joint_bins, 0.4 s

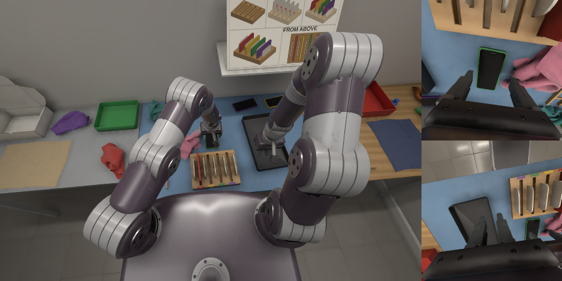R joints 9 20 25 126 2 9 -15, 333 -233 991, 1 0 -100, -7 100 0, 24. L joints -29 75 -13 95 151 -13 -123, 501 -29 870, 22 0 -98, -1 100 0, 79. Torso joints 817. Base. Head -3 60. Camera 9 -5 1676, 49 -2 -87, -5 -100 0

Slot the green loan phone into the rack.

128 128 128 128 128 128 128 66 125 138 129 117 124 128 135 215 128 128 128 128 128 128
